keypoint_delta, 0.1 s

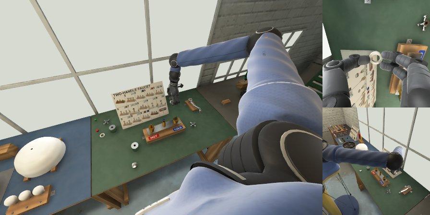R 89 707 763, -1 100 1, 37 2 -93, 24, tips 0 -26 159, 15 21 160, -15 20 161. Base. Camera 847, 0 71 70, 100 0 0

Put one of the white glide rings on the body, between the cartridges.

R475487444506500484495499511t500505498i500498499m500496499 B500500500
